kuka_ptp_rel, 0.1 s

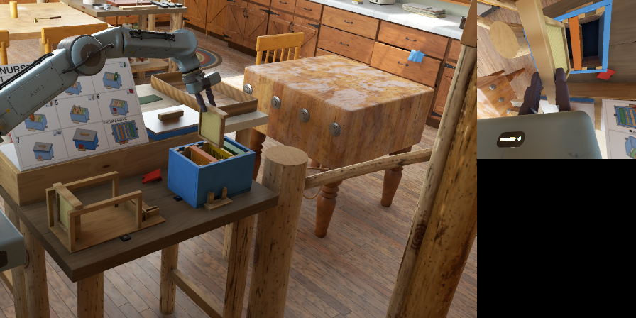R joints -14 60 -20 40 -28 81 -103, 795 27 284, 26 -34 -90, -96 1 -28, 23. Torso joints 580. Base. Camera -177 -1152 852, 63 65 -43, 75 -65 10

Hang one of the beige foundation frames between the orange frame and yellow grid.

PTP_REL {A1 0.15, A2 1.36, A3 0.31, A4 0.05, A5 0.43, A6 -1.70, A7 1.18}
GRIP(17.8)
